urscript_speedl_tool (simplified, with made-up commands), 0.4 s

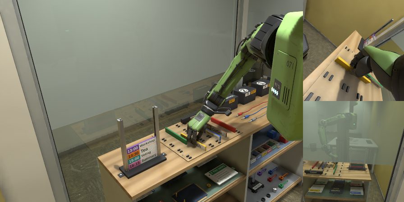R 158 674 1021, -15 98 9, -80 -7 -60, 3, tips 15 39 125, 24 57 126, 6 57 125, -10 40 63. Base. Camera 698, -3 41 91, 100 7 0

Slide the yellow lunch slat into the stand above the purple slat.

speedl(in_tool([0.000, 0.000, 0.000, 0.00, 0.00, 0.00]), a=5)
rq_move(255)
set_thumb([0.000, 0.000, 0.000])
set_index([0.001, -0.003, -0.001])
set_middle([0.001, -0.002, -0.002])
set_ring([0.000, 0.000, -0.010])
set_base([0.000, 0.000, 0.000])
